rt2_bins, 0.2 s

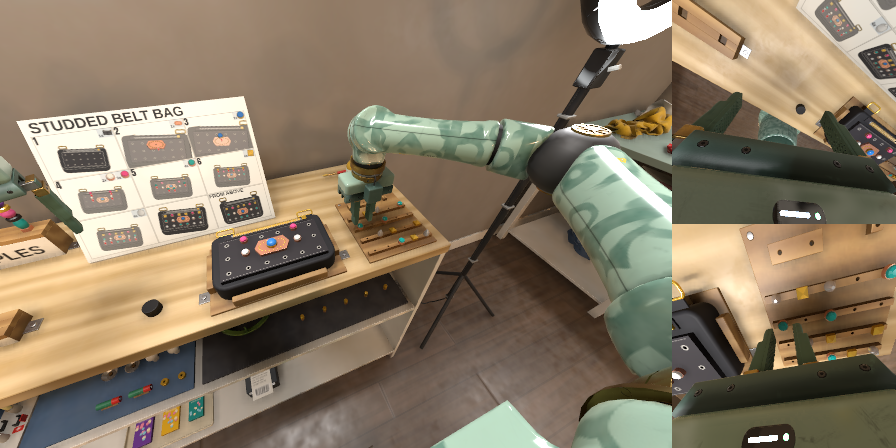R 556 -246 892, 0 1 -100, -1 -100 -1, 25. L 563 309 1021, 0 0 -100, 35 -94 0, 110. Base. Camera 183 -30 1282, 67 -27 -70, -37 -93 0

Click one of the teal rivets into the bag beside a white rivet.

0 128 128 128 128 128 128 196 128 128 128 128 128 128 0 128 128 128
